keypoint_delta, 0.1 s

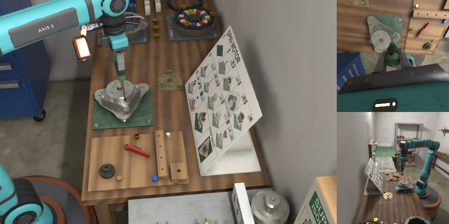R -163 748 924, 0 100 0, 36 0 -93, 31. Camera 1801, -1 73 69, 100 1 0

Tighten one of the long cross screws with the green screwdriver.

R500501500503500490496500508
